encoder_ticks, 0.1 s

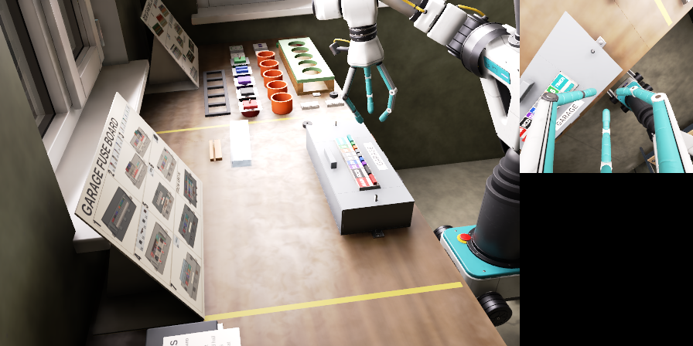R joints 139 27 -101 103 -54 91 58, 457 -3 114, -16 0 -99, -96 -24 15, 45, tips 0 -29 200, 25 15 200, -26 14 200. Torso joints 131. Base. Camera 818 1018 666, -6 -83 -56, -99 11 -6
3631,2359,900,3216,1429,3083,2711,45,0,-29,200,25,15,200,-26,14,200,131,0,0,2048

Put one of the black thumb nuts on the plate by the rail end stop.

3626,2438,898,3208,1371,3117,2524,45,0,-29,200,25,14,200,-25,14,200,129,0,0,2048
